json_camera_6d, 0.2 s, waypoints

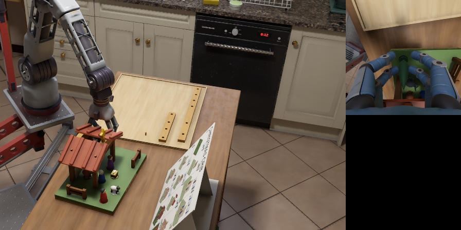R -272 76 1895, -5 81 58, 95 22 -22, 32, tips 18 -24 147, 18 24 147, -18 18 145, -18 -18 145. Base. Camera 1253, 5 -81 -58
{"arm": {"position": [-0.272, 0.076, 1.895], "rotation": [0.312, -0.536, 0.784, 0.949, 0.223, -0.224], "gripper": 0.032, "thumb": [0.018, -0.024, 0.147], "index": [0.018, 0.024, 0.147], "middle": [-0.018, 0.018, 0.145], "ring": [-0.018, -0.018, 0.145]}, "base": [0.000, 0.000, 0.000]}

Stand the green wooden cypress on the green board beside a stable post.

{"arm": {"position": [-0.273, 0.080, 1.898], "rotation": [0.311, -0.536, 0.785, 0.949, 0.221, -0.225], "gripper": 0.032, "thumb": [0.018, -0.024, 0.147], "index": [0.018, 0.024, 0.147], "middle": [-0.018, 0.011, 0.142], "ring": [-0.018, -0.011, 0.143]}, "base": [0.000, 0.000, 0.000]}
